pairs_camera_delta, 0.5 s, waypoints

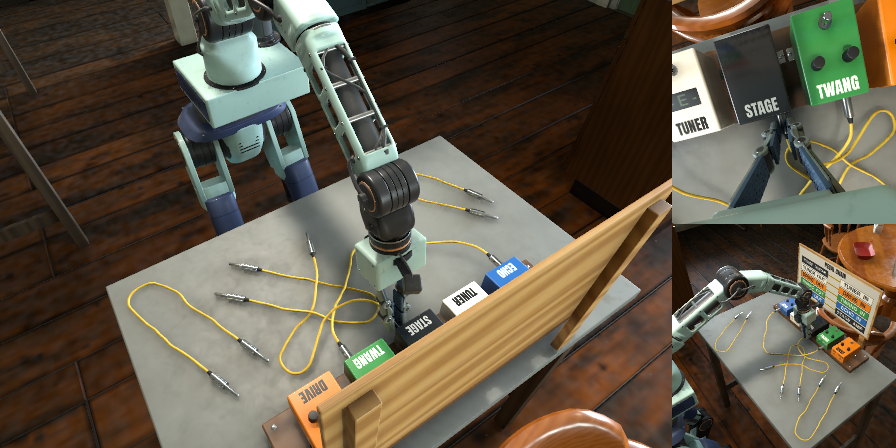R 103 163 801, 11 76 64, -84 41 -34, 12. Base. Camera 769, -2 -66 -75

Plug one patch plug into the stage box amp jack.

position x=+0 y=+1 z=-1 grip=+14 | base forward=+0 left=+0 turn_left=+0.0
